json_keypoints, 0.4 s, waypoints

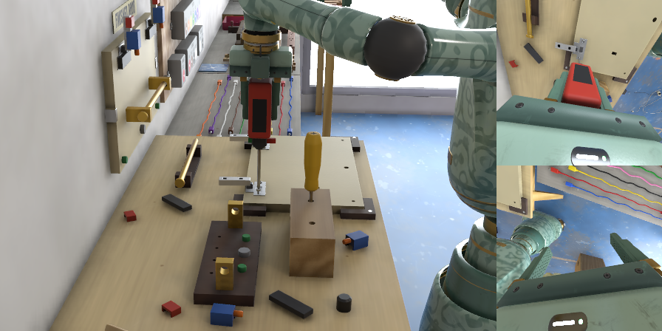R 437 -344 281, -1 1 -100, 57 -82 -1, 110. L 547 257 187, 1 -1 -100, -100 -9 -1, 42. Base. Camera 390 1494 593, 13 -92 -38, -99 -14 0
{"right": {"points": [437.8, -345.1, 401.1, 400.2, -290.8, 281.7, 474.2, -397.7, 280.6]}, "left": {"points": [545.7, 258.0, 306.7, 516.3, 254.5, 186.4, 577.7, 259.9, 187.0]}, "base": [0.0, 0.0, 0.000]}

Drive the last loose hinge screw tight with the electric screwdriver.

{"right": {"points": [438.9, -345.1, 400.5, 401.2, -290.8, 281.1, 475.2, -397.7, 280.0]}, "left": {"points": [546.7, 258.6, 297.0, 521.6, 255.5, 176.9, 572.9, 260.1, 177.2]}, "base": [0.1, 0.0, 0.000]}
